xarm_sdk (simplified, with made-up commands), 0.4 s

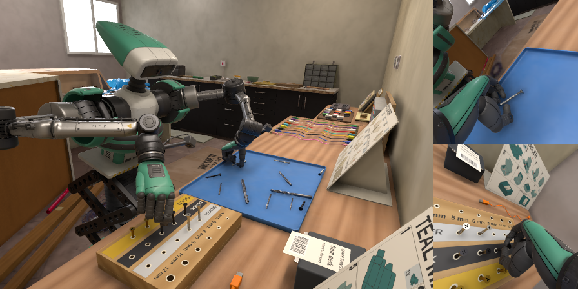R 520 -360 69, 1 -15 -99, 81 -57 9, 0, tips 18 35 106, 19 52 108, 7 44 66, -10 42 59, -22 41 54. L 451 175 0, 3 7 -100, 89 -45 -1, 6, tips 18 -32 106, 18 -62 108, 6 -43 74, -10 -40 66, -22 -39 59. Base. Camera 862 -737 426, -46 83 -32, 87 49 4
right.set_servo_cartesian([519.6, -360.4, 68.6, 174.6, 6.9, 54.2])
right.set_gripper_position(0)
right.move_thumb(17.9, 35.5, 105.6)
right.move_index(19.4, 52.0, 107.8)
right.move_middle(6.8, 44.1, 66.0)
right.move_ring(-9.8, 41.6, 58.9)
right.move_little(-21.7, 40.5, 53.6)
left.set_servo_cartesian([451.3, 175.4, -0.5, -179.7, -4.2, 63.3])
left.set_gripper_position(50)
left.move_thumb(17.5, -32.0, 106.4)
left.move_index(18.1, -62.0, 107.8)
left.move_middle(6.0, -43.2, 73.9)
left.move_ring(-10.1, -40.0, 65.9)
left.move_little(-21.6, -39.1, 59.4)
base.move(0.0, 0.0, 0.0)

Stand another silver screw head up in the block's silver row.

right.set_servo_cartesian([519.9, -360.5, 50.4, 174.7, 6.9, 54.2])
right.move_thumb(18.9, 39.5, 104.6)
right.move_index(20.2, 48.1, 105.9)
right.move_middle(6.8, 44.1, 65.9)
right.move_ring(-9.8, 42.1, 58.3)
right.move_little(-21.6, 41.0, 53.1)
left.set_servo_cartesian([451.5, 175.5, -2.2, -179.6, -4.1, 63.3])
left.set_gripper_position(0)
left.move_thumb(17.6, -36.4, 106.6)
left.move_index(19.2, -54.0, 107.7)
left.move_middle(6.2, -43.5, 74.6)
left.move_ring(-9.8, -40.0, 65.7)
left.move_little(-21.2, -39.2, 59.1)
